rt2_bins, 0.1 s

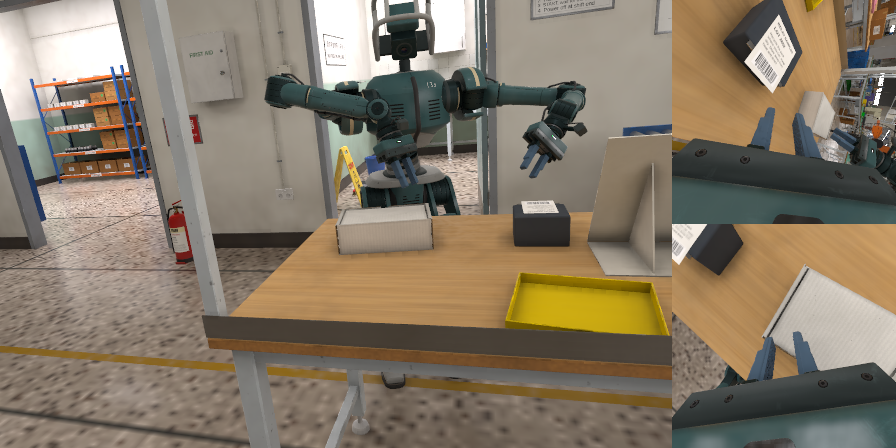R 479 -123 149, 36 24 -90, 50 -86 -3, 26. L 516 195 147, 41 -67 -62, -1 -68 73, 26. Base. Camera 1681 -419 414, -96 7 -28, 10 99 -11

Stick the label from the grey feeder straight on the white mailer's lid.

0 128 128 128 128 128 128 195 131 133 128 107 133 140 194 128 128 128
